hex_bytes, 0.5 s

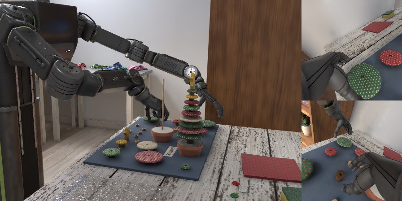R 27 342 1213, 4 94 34, 99 1 -13, 42, tips 13 12 104, 20 66 105, 5 67 105, -8 34 56, -18 33 50. L 242 353 1300, -16 94 -31, -88 0 47, 81, tips 13 20 98, 18 -99 98, 3 -99 99, -11 -100 96, -24 -97 79. Base. Camera 409, 0 22 98, 100 -1 0

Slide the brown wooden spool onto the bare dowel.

81A8228358008008007B88008008008008008008008008008008008008008008007FD800800800800800000800800800800800800800800800800800800800800800800800800
